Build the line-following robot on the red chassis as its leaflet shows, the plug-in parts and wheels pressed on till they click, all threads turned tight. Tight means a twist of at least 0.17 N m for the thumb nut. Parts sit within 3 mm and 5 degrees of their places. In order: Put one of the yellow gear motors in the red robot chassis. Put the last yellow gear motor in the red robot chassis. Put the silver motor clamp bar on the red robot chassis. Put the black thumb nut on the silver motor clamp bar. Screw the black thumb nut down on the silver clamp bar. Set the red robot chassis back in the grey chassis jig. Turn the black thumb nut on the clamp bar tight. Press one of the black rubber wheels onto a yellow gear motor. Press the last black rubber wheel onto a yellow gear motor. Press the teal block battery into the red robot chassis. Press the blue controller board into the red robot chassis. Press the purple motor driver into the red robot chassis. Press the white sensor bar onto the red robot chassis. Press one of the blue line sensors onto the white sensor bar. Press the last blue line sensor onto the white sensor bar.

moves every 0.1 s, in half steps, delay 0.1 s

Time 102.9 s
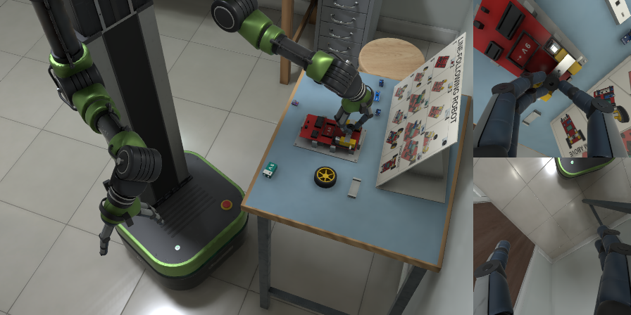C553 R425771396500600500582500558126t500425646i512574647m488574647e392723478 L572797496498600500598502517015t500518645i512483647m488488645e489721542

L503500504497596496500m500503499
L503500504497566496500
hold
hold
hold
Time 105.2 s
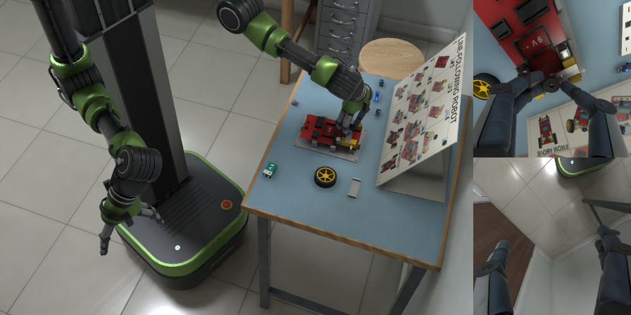C553 R425771396500600500582500558126t500425646i512574647m488574647e392723478 L572797497500600499572501569024t500521645i512479647m488481646e494719537

L499498502501372503500m500502499
L496496503501372503500
L496496503501372503500
L496496503501374503500
L496496503501388503500
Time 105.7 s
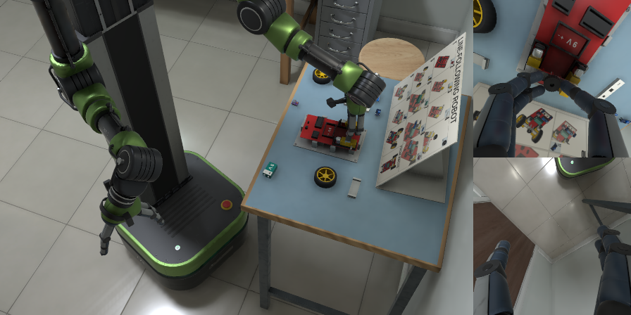C553 R425771396500600500582500558126t500425646i512574647m488574647e392723478 L573797497501600499488501599023t500521645i512478647m488482645e508712528

L497496501501408503500
L496496503501440503500
hold
hold
Lm500498501
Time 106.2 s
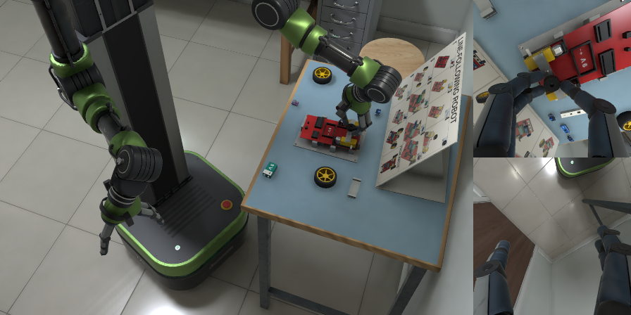C553 R425771396500600500582500558126t500425646i512574647m488574647e392723478 L572797497500600500434500575023t500521645i512478647m488482645e516707526

hold
Lt500501500i500500499m500497501
Lt500497501i500507499m500503501
L500498500498504499500
L500498500498518499500t500496500m500504500
L499500502500538500500t500499500i500502500m500505500
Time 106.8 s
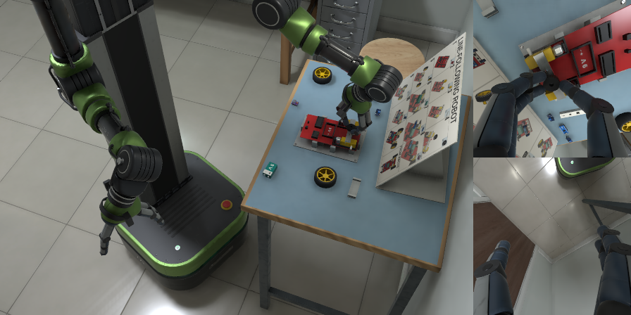C553 R425771396500600500582500558126t500425646i512574647m488574647e392723478 L572797497500600500434500575019t500519646i512483647m488483647e516707526

L499500502500566500500i500500499m500505500
L499500502500594500500t500498499i500501499m500501499
L497500501501614498500t500494498i500504499m500501499
L497498501501624498500t500491497i500508498m500503498
L496498503501626498500t500490496i500510497m500505498
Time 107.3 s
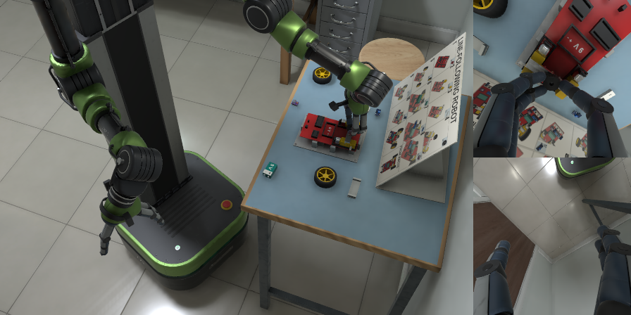C553 R425771396500600500582500558126t500425646i512574647m488574647e392723478 L573797496500600499486501599018t500518645i512482647m488486646e511711527

L498498504501628498500t500492497m500505498
L498498504501628498500
L499498502501628498500
L498500504501628498500
L498500504499628497500
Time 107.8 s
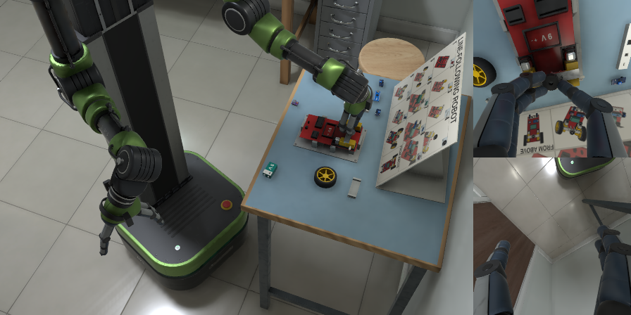C553 R425771396500600500582500558126t500425646i512574647m488574647e392723478 L573797496499600499570501571016t500517645i512482647m488487646e496718535

L498500504499630497500
L500500504499630497500
L500500504499620497500
L500500504497602496500
L502500505497574496500
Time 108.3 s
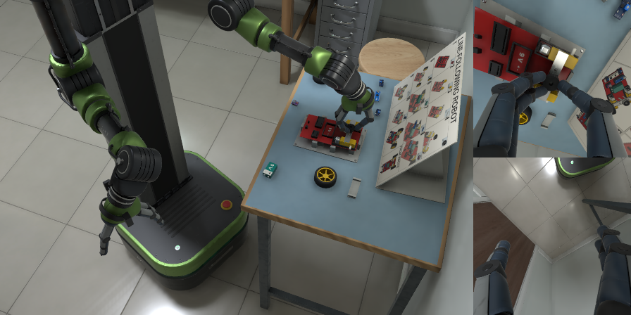C553 R425771396500600500582500558126t500425646i512574647m488574647e392723478 L572797496499600501599502488015t500517645i512482647m488487645e486722544

L503500504497544496500
hold
hold
hold
hold
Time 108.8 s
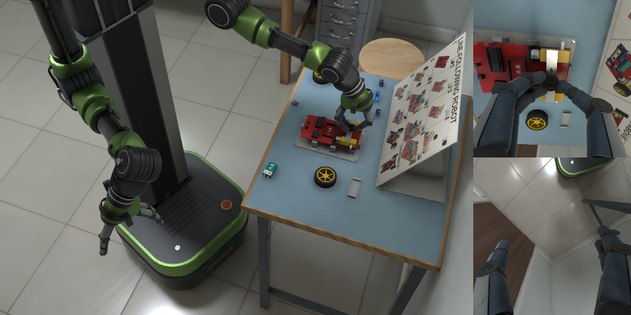C553 R425771396500600500582500558126t500425646i512574647m488574647e392723478 L573797496501600500593499463015t500517645i512482647m488487645e484722547

L501500503500500500500
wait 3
L501500503499496502500t500495499m500504499
L501502503497488501500t500498500i500504499m500502500
L500502504497470501500t500501500i500499500m500499500
L500502504499448502500t500502500i500498500m500498500
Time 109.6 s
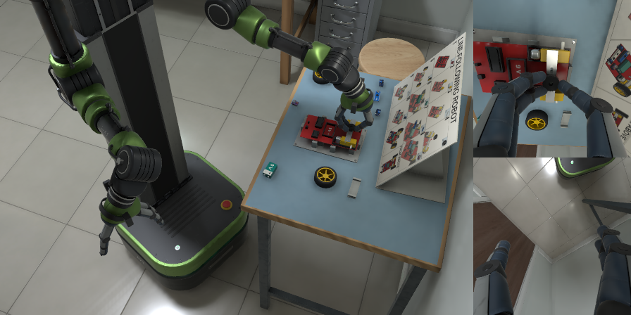C553 R425771396500600500582500558126t500425646i512574647m488574647e392723478 L573797496501600500593499464016t500517645i512482647m488486646e484722547

L500502504499418502500t500503500i500497500m500497500
L501500503499394502500i500497500m500497500
L499498502500380500500
L502496501501374498500
L500496500501370498500m500498500
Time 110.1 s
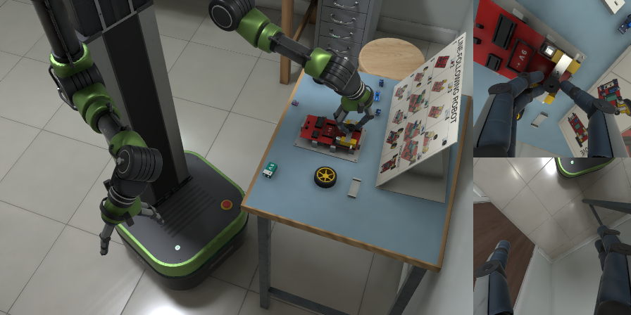C553 R425771396500600500582500558126t500425646i512574647m488574647e392723478 L573797497499600499598501520023t500521645i512479647m488482646e488721543

L500496500501370498500t500501500m500498500
L499496502502370501500m500498500
L499498502502370501500
L498498504501370503500
L496496503501372503500t500501500
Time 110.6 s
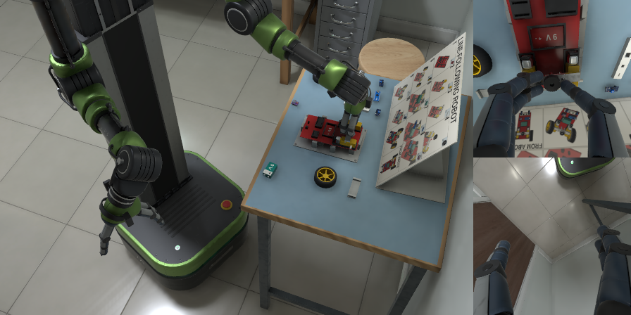C553 R425771396500600500582500558126t500425646i512574647m488574647e392723478 L573797497501600499542501591026t500521645i512478647m488479646e500717532

L496496503501372503500
L497496501501374503500
L496496503501388503500
L496496503501408503500
L496496503499440502500
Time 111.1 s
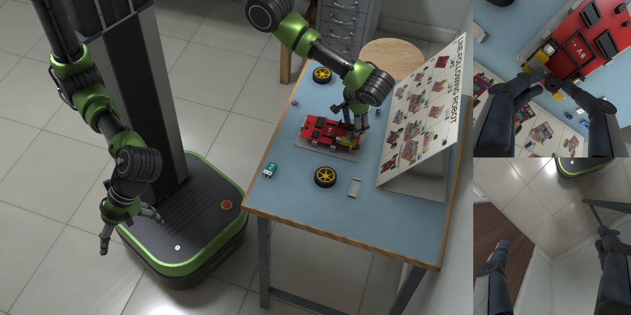C553 R425771396500600500582500558126t500425646i512574647m488574647e392723478 L573797497501600500455501589027t500522645i512478647m488479646e513709526

hold
hold
hold
Lm500499501
hold
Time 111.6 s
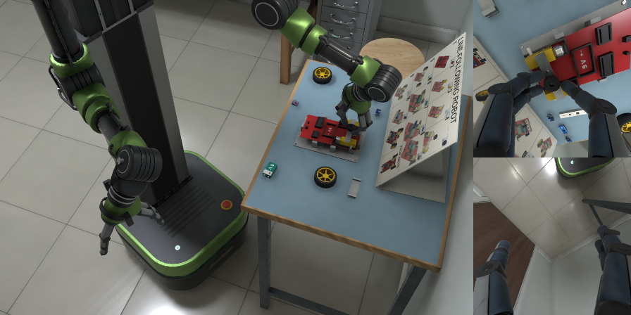C553 R425771396500600500582500558126t500425646i512574647m488574647e392723478 L572797497500600500433501574027t500522645i512478647m488479647e516708526

L499500502500502500500t500495500i500506499m500504500
L499500502500504500500i500506500m500505500
L499498502500518500500t500495500i500506500m500505500
L500498500500538500500t500501500i500502500m500505500
L500498500500566500500i500500499m500505500
L499500502500594500500m500505500
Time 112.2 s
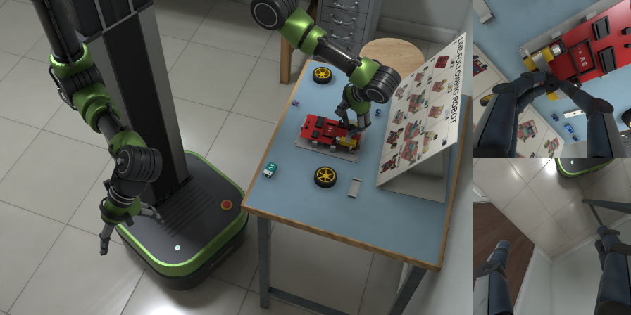C553 R425771396500600500582500558126t500425646i512574647m488574647e392723478 L573797497500600499444501583019t500520646i512483647m488484647e515708526

L497500501501612498500t500497499i500502499m500501499
L496498503501624498500t500493498i500505499m500501499
L496498503501628498500t500490497i500508498m500503498
L498498504501628498500i500509497m500505498
L498498504501628498500i500510497
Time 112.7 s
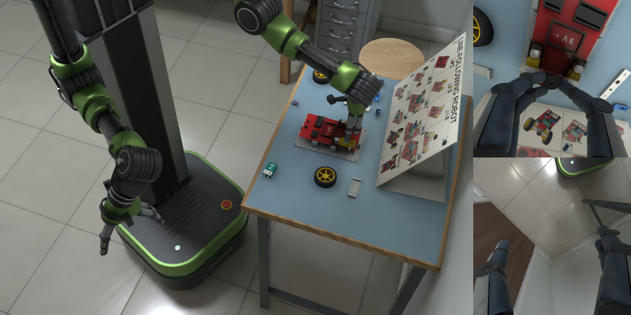C553 R425771396500600500582500558126t500425646i512574647m488574647e392723478 L573797496499600499522501597016t500517645i512482647m488487646e505714529

L499498502501628498500
L501500503502628496500
L501500503500628496500
L500500504499630497500
L498500504499630497500
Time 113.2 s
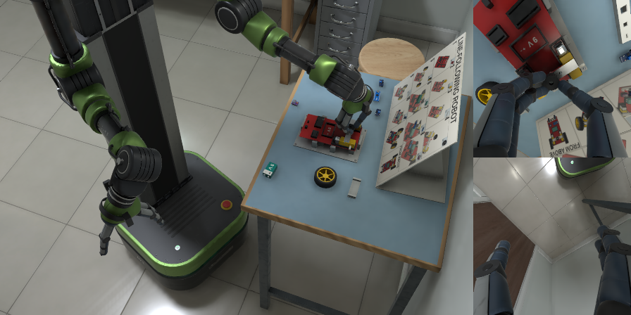C553 R425771396500600500582500558126t500425646i512574647m488574647e392723478 L573797496499600500591501541015t500517645i512482647m488488646e491720539

L500500504499620497500
L503500504497602496500
L503500504497574496500
L503500504497544496500
hold
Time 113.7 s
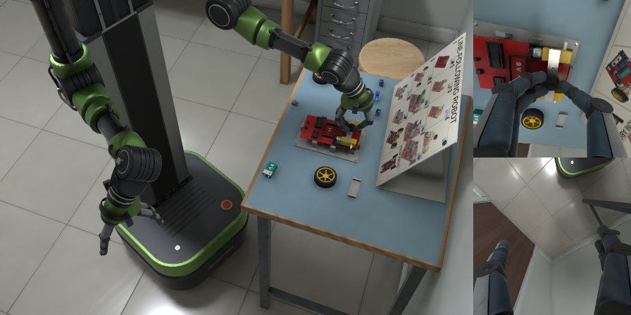C553 R425771396500600500582500558126t500425646i512574647m488574647e392723478 L572797496500600501595500468015t500517645i512483647m488488645e485722546

hold
hold
hold
L501500503500500500500
hold
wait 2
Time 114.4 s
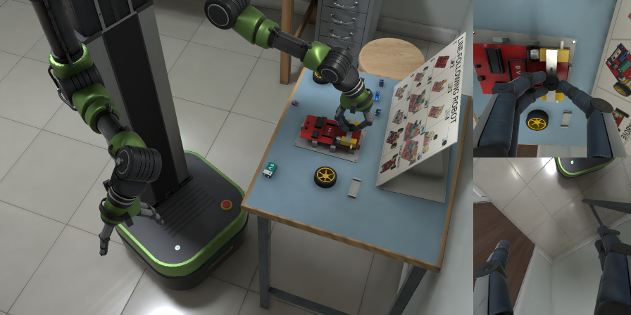C553 R425771396500600500582500558126t500425646i512574647m488574647e392723478 L572797496501600501593499462015t500517645i512483647m488488645e484722547

L501500503499496502500t500495498i500509497m500503499
L503502504497488501500t500498499i500504499m500501500
L503502504496470503500t500501500i500499500m500499500
L501502503499448502500t500502500i500498500m500498500
L501502503499418502500t500503500i500497500m500497500
L500500504500394500500t500503500i500497500m500497500
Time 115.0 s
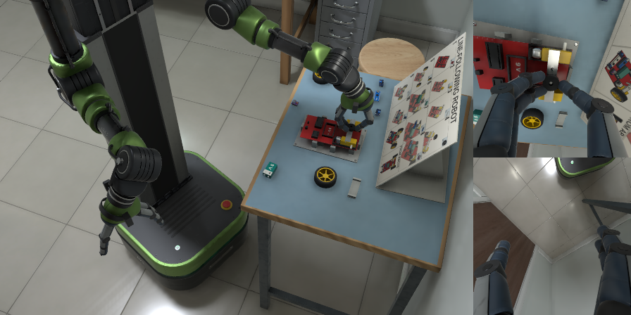C553 R425771396500600500582500558126t500425646i512574647m488574647e392723478 L573797496500600500597500475018t500519645i512481647m488486646e484722546

L501498503500380500500
L502496501501374498500
L500496500501372498500
L499496502501370498500m500498500
L499496502502370501500
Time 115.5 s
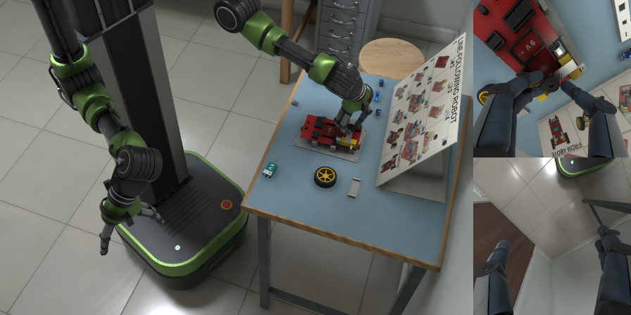C553 R425771396500600500582500558126t500425646i512574647m488574647e392723478 L573797497499600499584501554025t500521645i512478647m488482646e492720539

L499498502502370501500
L499498502501370503500m500499500
L498496504501370503500t500501500
L496496503501372503500
L495496502501374503500
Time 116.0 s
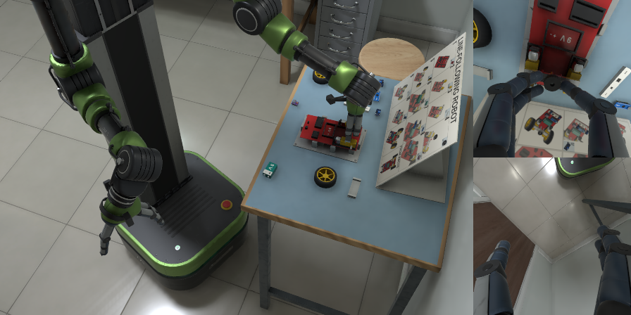C553 R425771396500600500582500558126t500425646i512574647m488574647e392723478 L573797497501600499506501600026t500522645i512478647m488480646e505713529

L496496503501388503500
L496496503501408503500
L498496504501440503500
Lm500499501
hold
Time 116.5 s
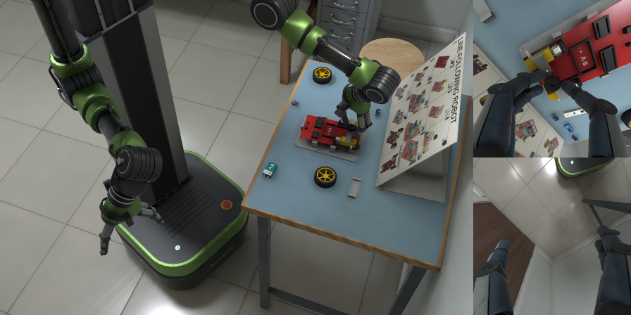C553 R425771396500600500582500558126t500425646i512574647m488574647e392723478 L572797497501600500437500578027t500522645i512478647m488480646e516708526

hold
hold
L497498501498504499500t500497501i500505500m500505500
L497498501498510499500t500496501i500506500m500506500
L497500501500528500500t500496500i500506499m500506499
L500500500500548500500t500494500i500506500m500506500
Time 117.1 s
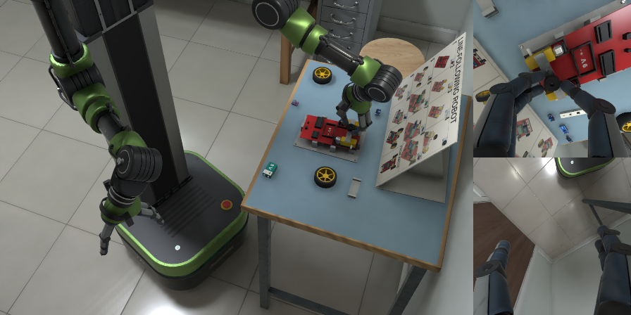C553 R425771396500600500582500558126t500425646i512574647m488574647e392723478 L572797497500600500435500576022t500521646i512481647m488482647e516708526

L500500500500570500500t500499500i500506500m500506500
L499498502500586500500t500495498i500504499m500503499
L497500501501594498500t500485493i500512494m500510495
L498500504501598498500t500475488i500519491m500516492
L498498504501598498500t500473486i500524488m500518491
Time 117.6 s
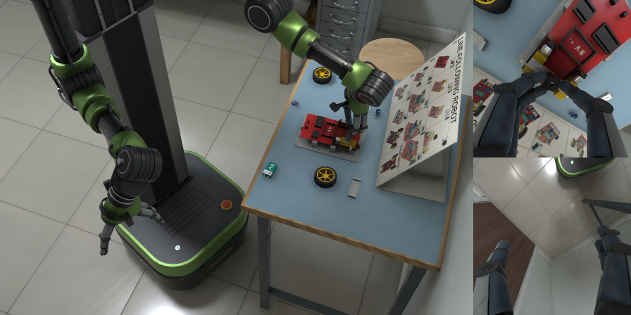C553 R425771396500600500582500558126t500425646i512574647m488574647e392723478 L573797496500600499478501597017t500518645i512483648m488486646e510711527

L498498504501598498500t500475488i500528487m500513494
L498502504501598498500i500528488m500509496
L498504504503600499500t500483491i500531487
L496504503504600497500
L499502502502600496500
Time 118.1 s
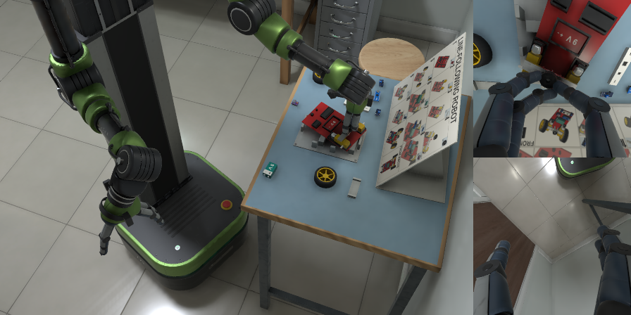C553 R425771396500600500582500558126t500425646i512574647m488574647e392723478 L573796497499600499546502589004t500510642i512477648m488502639e499717533

L500502500499598497500
L499502502499598497500
L499502502499598497500
L499502502499598497500t500484493i500533486m500503499
L500500500499598497500
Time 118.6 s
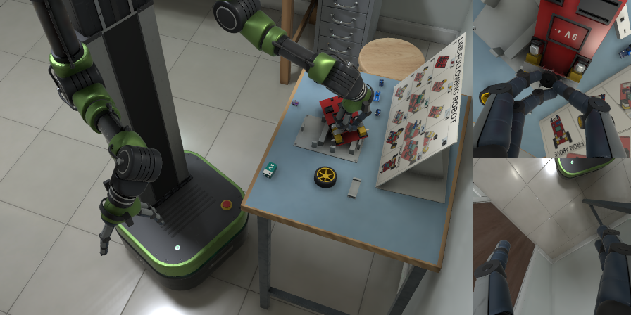C553 R425771396500600500582500558126t500425646i512574647m488574647e392723478 L573797497499600500593501537003t500509641i512477648m488502640e490721541

L500500500499596497500
L500500500499586497500
L502500501497570496500
L502500501496546498500
hold
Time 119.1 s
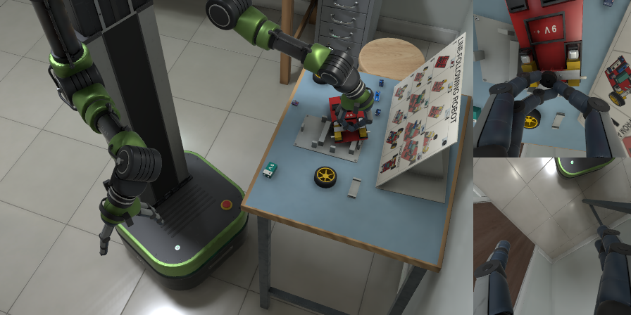C553 R425771396500600500582500558126t500425646i512574647m488574647e392723478 L573797496500600501596500473003t500510642i512478648m488502640e485722546

hold
hold
hold
hold
Lt500491496i500517495m500502499
L499502502500496500500t500501500i500501500m500501500
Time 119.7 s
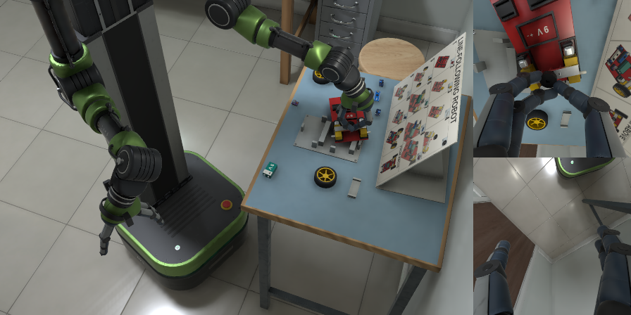C553 R425771396500600500582500558126t500425646i512574647m488574647e392723478 L573797496500600500593500463004t500511643i512478648m488502640e484722547

L499502502500488500500t500501500i500499500m500498500
L498502499497476501500t500502500i500498500m500497500
L497502501497446501500t500503500i500497500m500495501
L497500501499416502500t500507501i500496499m500487503
L499498502500390500500t500509502i500498499m500484505
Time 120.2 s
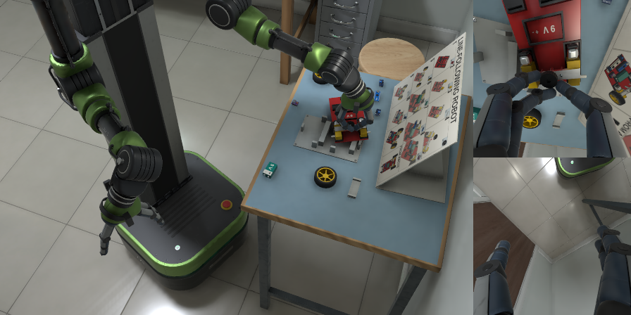C553 R425771396500600500582500558126t500425646i512574647m488574647e392723478 L573797496499600499598500481011t500514643i512475648m488499640e484722546

L501498503501376498500t500510502i500500499m500485505
L501498503501368498500t500508502i500501499m500489504
L502498501501364498500t500503501i500501499m500493502
L502496501501364498500t500499500i500504499m500495501
L499496502502364501500t500495499m500501500
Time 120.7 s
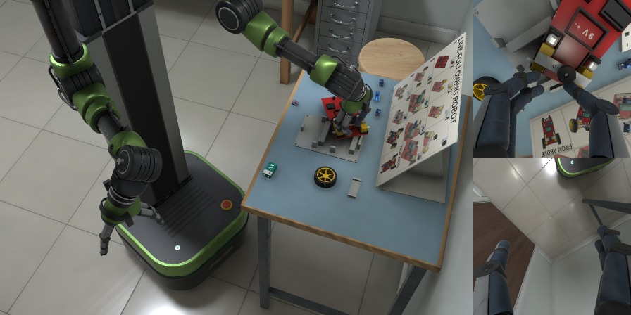C553 R425771396500600500582500558126t500425646i512574647m488574647e392723478 L573797497500600499576501565031t500525646i512475646m488481646e492720538

L499496502502364501500t500491497i500506499m500505499
L498496504502364501500t500487495i500509497m500509497
L497496501502364501500t500502501i500501501m500497501
L496496503501364503500
L496496503501376503500i500496502
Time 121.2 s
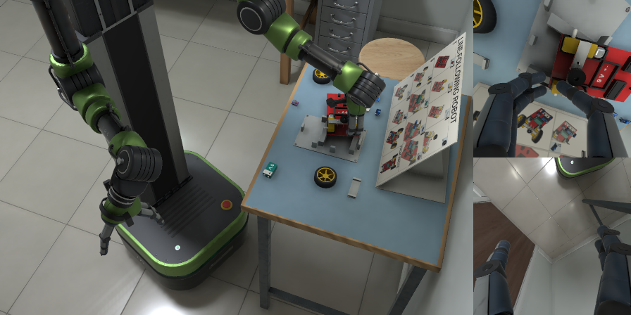C553 R425771396500600500582500558126t500425646i512574647m488574647e392723478 L573797496501600499488501599018t500517644i512481645m488483646e507713528

L498496504501394503500t500504501
L498496504499426502500m500499500
L499496502499460502500
hold
hold
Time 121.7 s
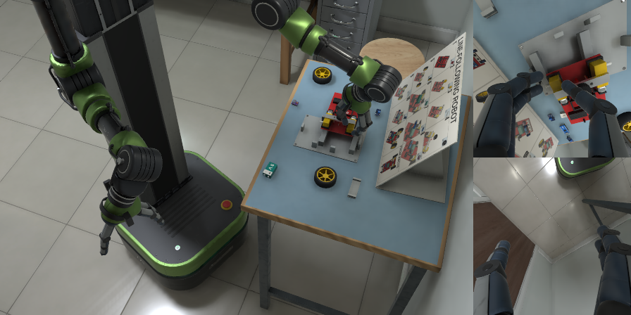C553 R425771396500600500582500558126t500425646i512574647m488574647e392723478 L572797497500600500434500575027t500523645i512479647m488479647e516708526

hold
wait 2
L497498501500504500500t500495500i500505500m500505500
L497498501500510500500
L497500501500528500500t500495500i500505500m500505500
L499500502500548500500t500495500i500505500m500506500
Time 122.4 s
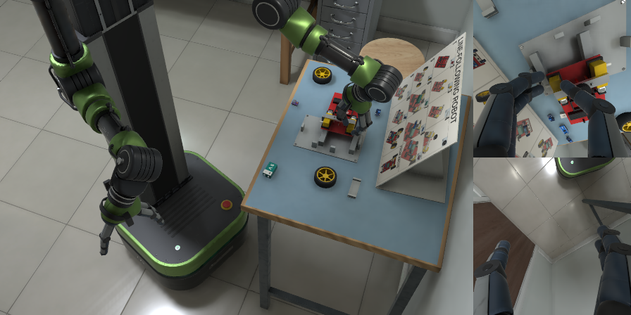C553 R425771396500600500582500558126t500425646i512574647m488574647e392723478 L572797497500600500435500576021t500520645i512482647m488482647e516707526

L499500502500570500500t500495500i500505500m500506500
L499498502500586500500t500495500i500505500m500506500
L497498501501594498500t500495500i500505500m500506500
L499498502501596498500t500495500i500505500m500506500
L499498502501598498500t500495500i500505500m500506500
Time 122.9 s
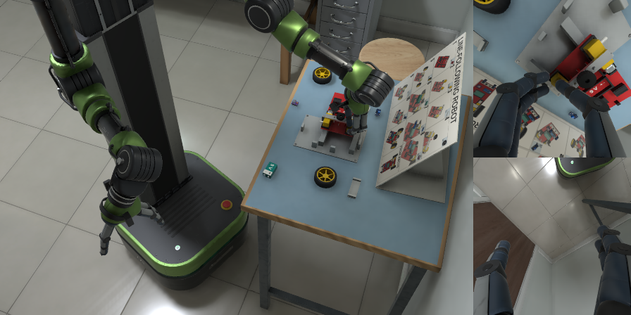C553 R425771396500600500582500558126t500425646i512574647m488574647e392723478 L573797497500600499478500598007t500513646i512488647m488490647e510710527

L499498502501598498500t500495500i500506500
L499500502501598498500t500498499i500502499m500503499
L499500502501598498500t500489495i500509496m500509496
L499500502500598500500t500481489i500515492m500516492
L499498502498598499500t500476485i500519490m500520489
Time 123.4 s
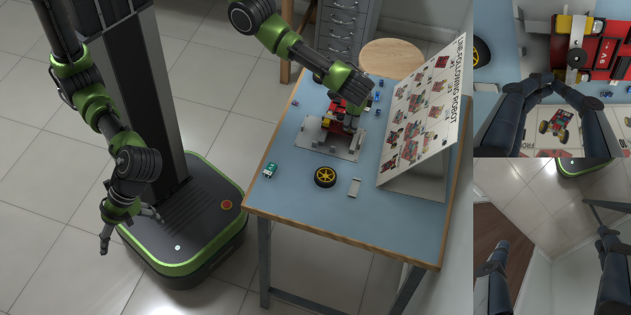C553 R425771396500600500582500558126t500425646i512574647m488574647e392723478 L573797497500600500547500588000t500506644i512495646m488496646e499717532

L499498502499598497500t500483490i500513493m500515492
L499498502499598497500t500491496i500508497m500509496
L497498501499598497500t500498499i500502499m500503498
L499498502499598497500t500504501i500498501m500498500
L499500502499598497500t500503501i500498501m500499500
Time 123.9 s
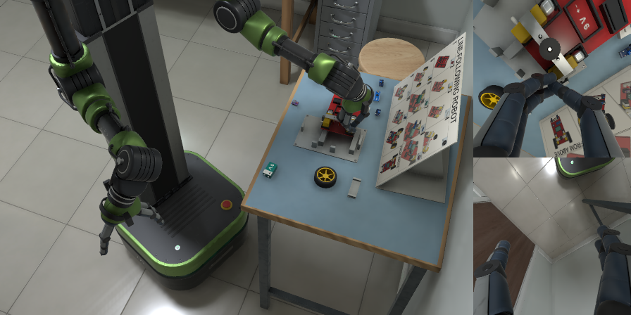C553 R425771396500600500582500558126t500425646i512574647m488574647e392723478 L573797496499600500593501536000t500503643i512497645m488499646e490721541

L499500502499596497500m500499500
L500498500499586497500
L502498501499570497500
L502498501499546497500
hold
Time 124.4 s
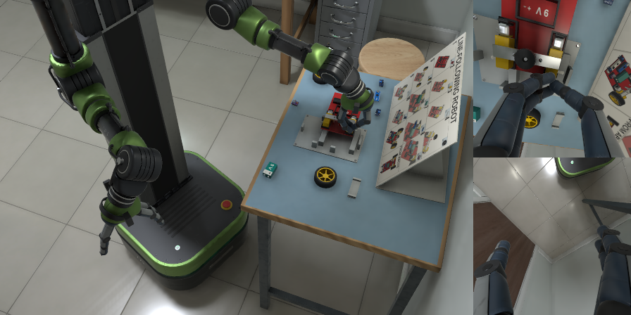C553 R425771396500600500582500558126t500425646i512574647m488574647e392723478 L573797496500600500596500473000t500505644i512496646m488497646e484722546

hold
hold
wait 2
Lt500503500i500499500m500498500
L496498503499496502500t500509501i500492500m500491501
L498498504499488502500t500517502i500485501m500483502
